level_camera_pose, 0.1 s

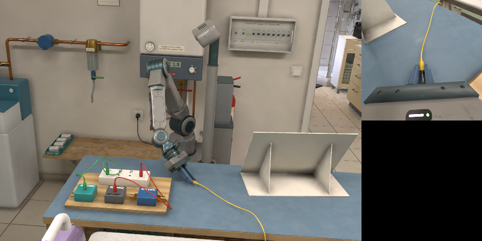R 77 829 1439, 64 64 -43, -56 0 -83, 13. Base. Camera 1705, 1 36 93, 100 -4 0
R519707610564564457444500417013 B500500500

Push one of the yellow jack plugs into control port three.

R519704610564564457444500417000
